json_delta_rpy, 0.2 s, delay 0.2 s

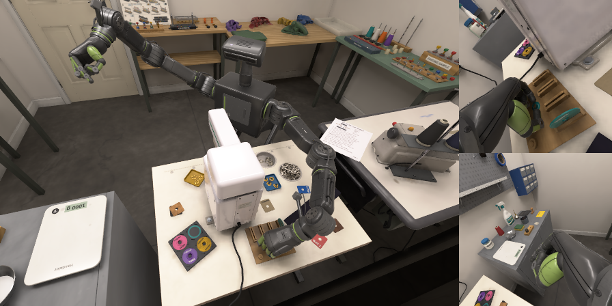R 601 -253 1183, 44 64 -63, 82 -58 -2, 0, tips 21 44 80, 17 48 125, 6 44 74, -10 40 66, -22 39 60. L 591 430 762, 0 -2 -100, -67 74 -1, 7, tips 18 -30 106, 18 -61 108, 6 -43 74, -10 -40 66, -22 -39 59. Base. Camera 904 412 1515, -60 -32 -73, -51 86 4

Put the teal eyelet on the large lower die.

{"left": {"grip": 0.05, "thumb": {"thumb_x": 0.1, "thumb_y": -1.4, "thumb_z": -0.2}, "middle": {"middle_x": 0.0, "middle_y": 0.0, "middle_z": -1.6}, "ring": {"ring_x": 0.0, "ring_y": 0.0, "ring_z": -1.5}, "little": {"little_x": -0.2, "little_y": 0.5, "little_z": -1.5}}}
